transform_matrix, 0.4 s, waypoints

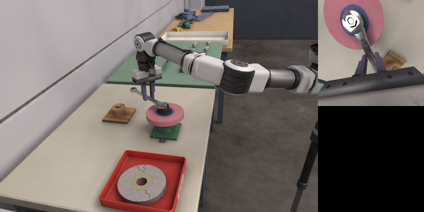R 874 -50 991, 2 3 -100, 81 59 4, 23. Base. Camera 699 854 1467, 13 -86 -50, -99 -11 -7
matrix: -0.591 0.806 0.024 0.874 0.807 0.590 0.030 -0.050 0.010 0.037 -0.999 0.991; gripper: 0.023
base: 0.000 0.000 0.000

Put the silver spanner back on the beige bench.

matrix: -0.669 0.744 -0.001 0.874 0.744 0.669 0.001 -0.055 0.001 0.000 -1.000 0.992; gripper: 0.000
base: 0.000 0.000 -0.001
